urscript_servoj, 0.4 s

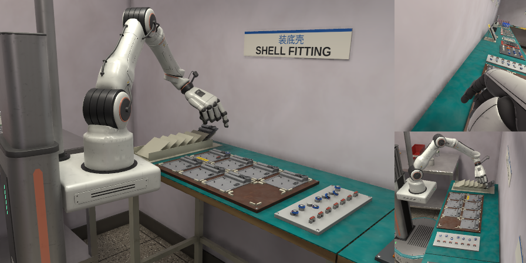R joints -38 36 89 -74 79 129, 685 249 123, 42 3 -91, 18 -98 5, 73, tips 21 2 177, 21 130 178, 9 62 105, -14 57 94, -30 56 84. Torso joints 484. Base. Camera -341 -998 456, 58 78 -23, 81 -59 2
servoj([-0.6592, 0.6256, 1.5475, -1.2884, 1.3751, 2.2567])
rq_move(119)
set_thumb([0.021, 0.002, 0.177])
set_index([0.021, 0.130, 0.178])
set_middle([0.009, 0.062, 0.105])
set_ring([-0.014, 0.057, 0.094])
set_little([-0.030, 0.056, 0.084])
set_torso([0.484])
set_base([0.000, 0.000, 0.0000])

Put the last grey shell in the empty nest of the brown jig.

servoj([-0.7744, 0.7827, 1.3332, -1.3352, 1.4732, 2.3071])
rq_move(120)
set_index([0.021, 0.131, 0.178])
set_middle([0.009, 0.062, 0.106])
